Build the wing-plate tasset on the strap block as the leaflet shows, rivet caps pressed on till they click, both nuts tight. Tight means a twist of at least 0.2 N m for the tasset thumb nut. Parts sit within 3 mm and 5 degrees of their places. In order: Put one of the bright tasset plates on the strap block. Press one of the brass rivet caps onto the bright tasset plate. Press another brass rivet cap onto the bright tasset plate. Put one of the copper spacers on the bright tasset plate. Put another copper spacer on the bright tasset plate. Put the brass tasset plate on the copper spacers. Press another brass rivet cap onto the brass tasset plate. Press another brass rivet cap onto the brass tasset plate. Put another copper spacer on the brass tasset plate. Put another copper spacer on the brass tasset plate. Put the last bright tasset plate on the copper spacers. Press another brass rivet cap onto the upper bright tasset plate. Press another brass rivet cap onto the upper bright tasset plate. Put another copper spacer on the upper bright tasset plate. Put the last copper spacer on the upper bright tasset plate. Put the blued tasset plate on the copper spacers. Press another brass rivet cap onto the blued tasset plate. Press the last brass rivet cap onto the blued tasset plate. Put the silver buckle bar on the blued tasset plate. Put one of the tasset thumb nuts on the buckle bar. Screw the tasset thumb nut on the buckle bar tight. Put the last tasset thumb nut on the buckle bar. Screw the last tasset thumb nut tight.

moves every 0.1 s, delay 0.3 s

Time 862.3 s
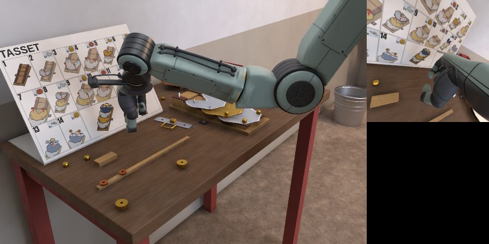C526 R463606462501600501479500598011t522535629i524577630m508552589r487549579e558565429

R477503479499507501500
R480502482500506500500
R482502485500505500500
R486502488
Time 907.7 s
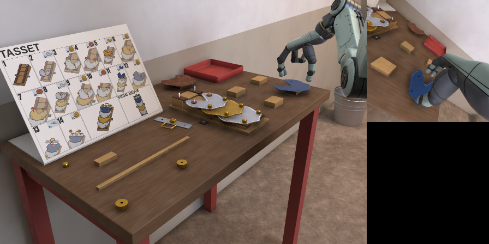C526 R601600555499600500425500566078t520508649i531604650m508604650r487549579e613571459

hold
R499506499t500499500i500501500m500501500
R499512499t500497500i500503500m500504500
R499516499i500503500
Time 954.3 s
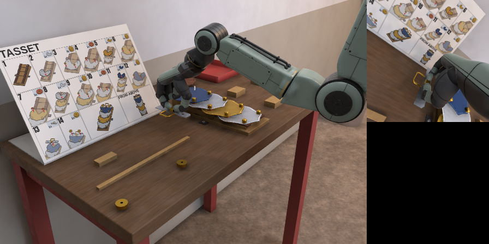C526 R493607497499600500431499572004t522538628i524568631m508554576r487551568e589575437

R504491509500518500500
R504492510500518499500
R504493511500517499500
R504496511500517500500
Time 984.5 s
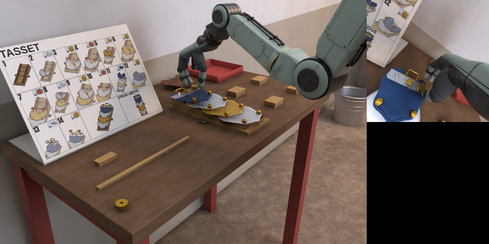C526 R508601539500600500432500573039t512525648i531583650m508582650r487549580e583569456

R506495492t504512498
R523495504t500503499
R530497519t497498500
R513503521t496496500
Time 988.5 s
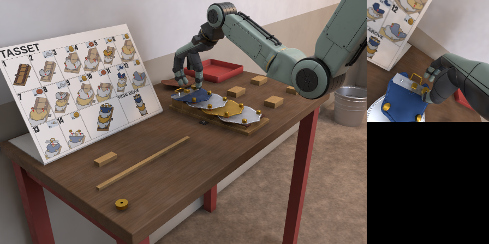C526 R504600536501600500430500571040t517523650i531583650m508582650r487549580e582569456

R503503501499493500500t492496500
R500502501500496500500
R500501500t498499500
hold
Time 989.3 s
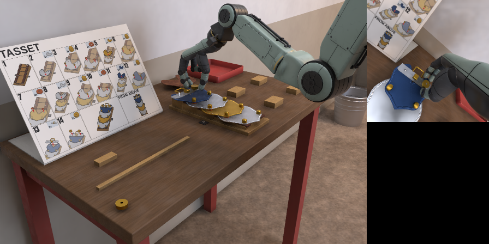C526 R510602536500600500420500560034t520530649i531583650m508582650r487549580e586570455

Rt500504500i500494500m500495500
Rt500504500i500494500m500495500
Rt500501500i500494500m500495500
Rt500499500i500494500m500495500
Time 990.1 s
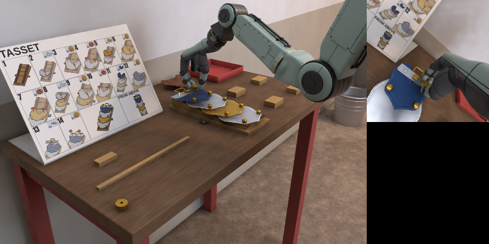C526 R510601536500600500420500561020t520534649i531572651m508573650r487549580e585570456

Ri497483494r500500496
Rt504532488i496482493m499484493r500500497
Rr500500497
Rr500500497
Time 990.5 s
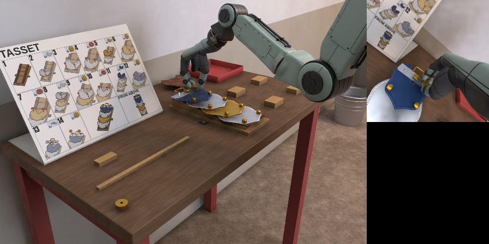C526 R510601536500600500420500561016t519538648i531572650m508573650r487549576e586570455

R500500500500501500500r500501497
R500500500500507500500
R500500500500514500500r500501497
R500500500500518500500
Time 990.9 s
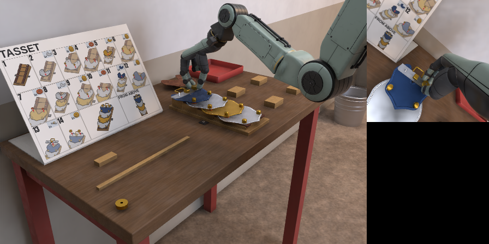C526 R510601536500600500420500561016t519538649i530572650m508572650r487549572e586570455

R500500500501519500500
R501500500501518500500i498484494r499502499
R501500501500518500500
R501500501500519500500m499482491r500501499
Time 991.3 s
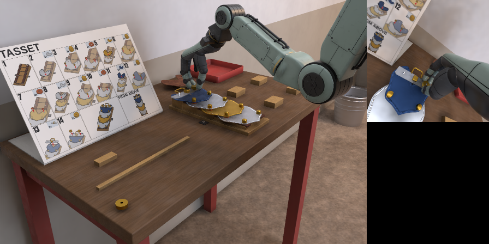C526 R509601535500600500435500576015t518538648i530570650m508573650r487550569e585571453

R501500501500519499500
R501500501500518499500t509530488i497487495
R501501501500518500500
R501502500500518500500
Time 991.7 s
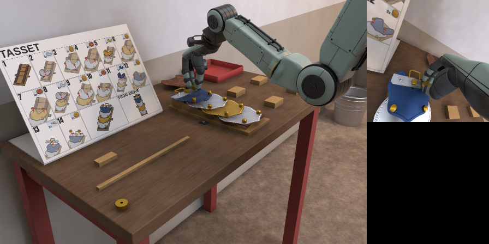C526 R509601535500600500456500590013t516539648i532569649m508574650r486552568e583571451

R500505499500517499500t505521491m500487494
R500505499500511499500
hold
hold
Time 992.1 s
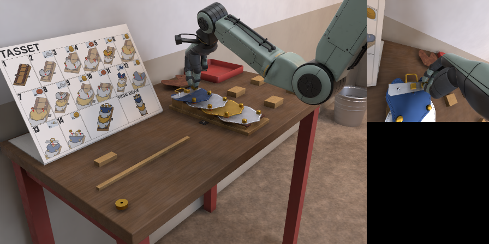C526 R510600536499600500485500599002t518547646i531565648m507571649r486552567e579570452

Rt505520492i497491496
Rt504512496i498497498m500492496r500499503
Rt503495501i501509501m500503499r500499506
Rt502483503i500513501m500510500r500497511
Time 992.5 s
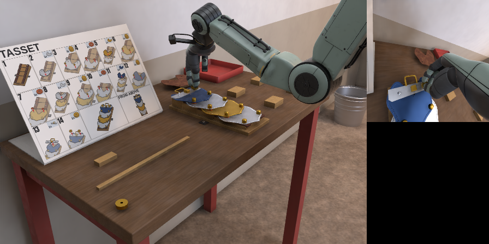C526 R509600536500600501492499600002t517547646i531565648m508571649r486552567e578570452

Rt503481503i500515502m500511501
R500505499t503479503i499513501r500499506
Rt502479504i500506501
Rt501490502
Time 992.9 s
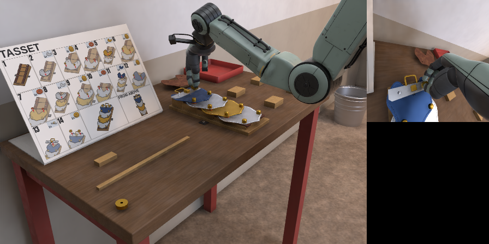C526 R510600536500600501492499600013t518545646i531575649m508578649r487549576e578569452

Rt499501500i500499500
Rt499506500
Rt499505499
hold
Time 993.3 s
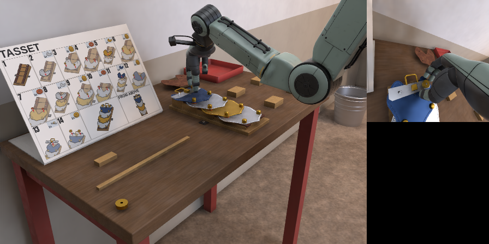C526 R510601535500600500492500600041t520523649i531583650m508583650r487549580e579570452

hold
R500500500500492500500
R500500500500483500500
R501500501500475500500
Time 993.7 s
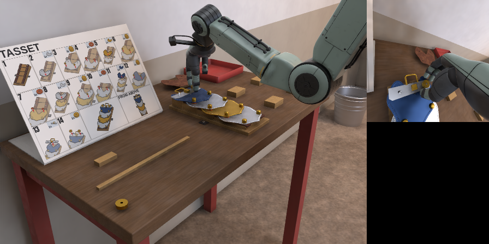C526 R510601535500600500492500600035t519529649i531582650m508583650r487549580e579570451

R501499501500470500500
R501500500500467500500
R500500500500466501500
R500500501499467501500
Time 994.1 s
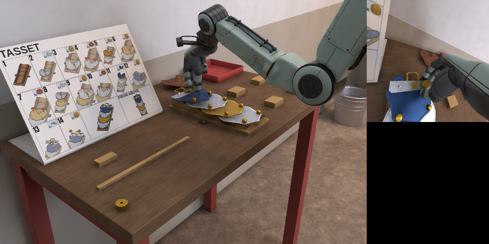C526 R510602536501600500463500593035t519529648i531582650m508583650r487549580e583571451

R501500501500476501500
R501500501500489501500
hold
Rt500499500m500499500
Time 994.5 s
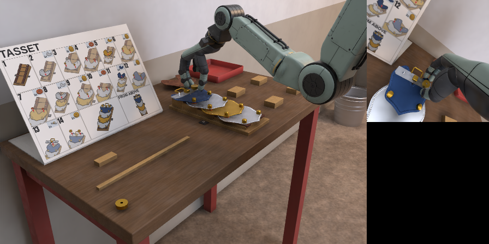C526 R510602536501600500426500568035t519529648i531582650m508583650r487549580e585571454

Rt500503500i500496500m500496500
R500500500t500504500i500495500m500495500
Ri500495500m500495500
Rt500504500i500495500m500495500
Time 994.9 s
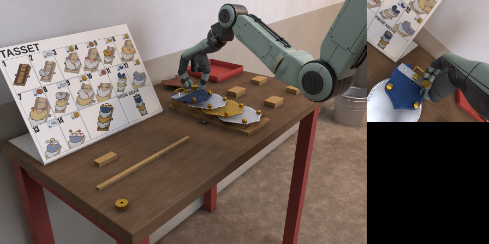C526 R510602536500600500420500560035t519529648i531582650m508583650r487549580e586570455

Rt500503500i500495500m500495500
Rt500504500i500495500m500495500
Rt500504500i500499500m500495500
Rt500499500i500499500m500499500
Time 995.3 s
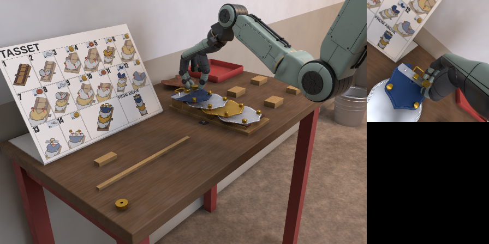C526 R510602536500600500420500560023t520534648i531576650m508576650r487549580e586570455

Rt501512497i499493498m500494497r500500498
Rt502523492i498487495m500489494r500500496
Rt502522493i498488496
Rt503522493i498488496m499489495r500500496
Rr500500497
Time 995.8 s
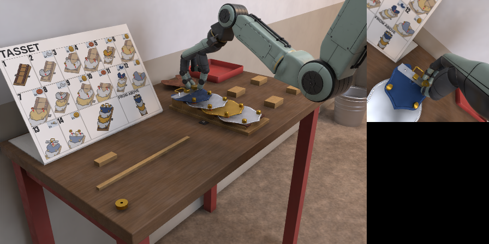C526 R510602536500600500420500560018t520536648i531574650m508573650r487549579e586570455

Rr500500497
Rt503524492i497487496m500488495r500501497
Rt504528490i497485495m500486494r500501497
Rt504531488i497483494m499485493r500501497
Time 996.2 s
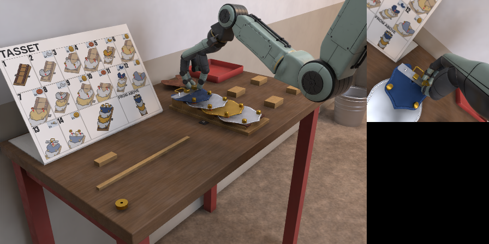C526 R510602536500600500420500560015t519538648i531572650m508572649r487549574e586570455

R500500500500505500500m499485493r500501497
R500500500500512500500t505530488
R500500500500517500500r500501498
R500500500500519500500
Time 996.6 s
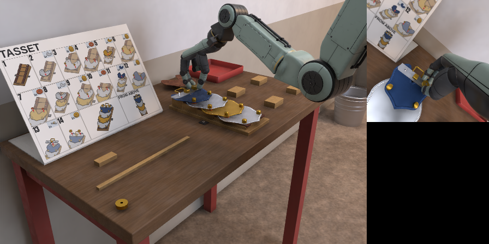C526 R510602536500600500421500561014t519538648i532571650m507571649r487550570e586571455

R500500500500519500500
R500500500500518500500t509530488i496485494m499483492r500501500
R500500500500518499500
R500500500500519499500t511530488
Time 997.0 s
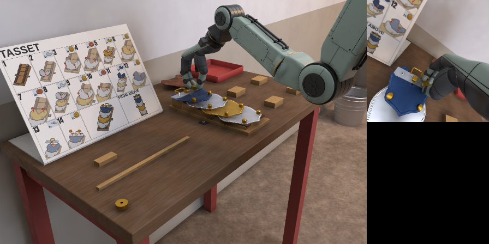C526 R510602536500600500436500577015t516538648i532571650m508573650r487551568e585571453

R500500500501519500500
R500500500501518500500t513531488
R500500500500518500500
R500501500500518500500
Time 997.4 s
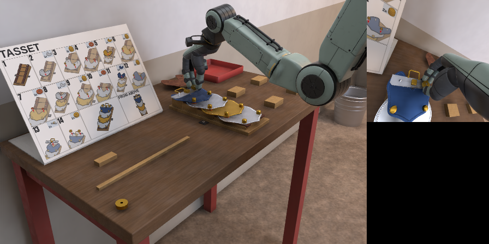C526 R510602536500600499459501591015t515538647i531570650m509573650r487552568e583571451

R501503499500514499500t507526490i497489496m498481491
R501505499t502522491i498490496m498483492
hold
hold
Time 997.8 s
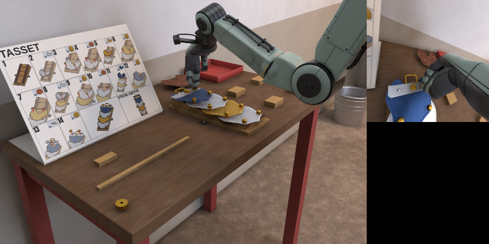C526 R509600536499600501486499599004t521546646i530565648m509572650r487552568e579570452

Rt503522492
R502505499499500499500t503517493i498494497m499486493r500499501
Rt501503499i500504500m500497497r500498505
Rt500487502i501513502m500507499r500500508
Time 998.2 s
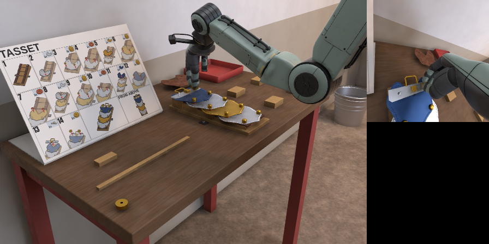C526 R509600536499600501491499600003t519547646i530564648m508572650r487552568e578570452

Rt500483503i501514502m500510500r500498510
Rt499480503i501516502m500511501
Rt499479504i500508501m500505501r500498504
Rt499478503i500503500m500501500
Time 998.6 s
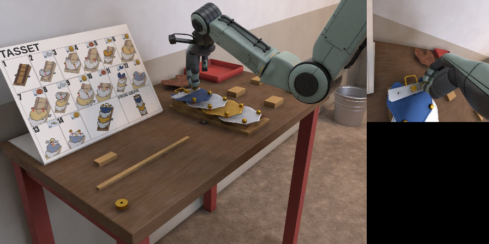C526 R510600536499600501492499600009t520546645i531572649m508575649r487551574e578570452

Rt500494501
Rt500504500
R500500500t500507500
hold
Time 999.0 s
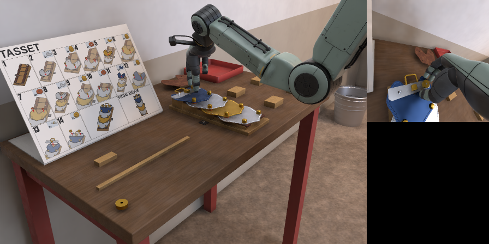C526 R510602536500600500492500600041t519523649i531582650m508583650r487548580e579570452

hold
R500500500500499500500
R500500500500492500500
R500500500500484500500
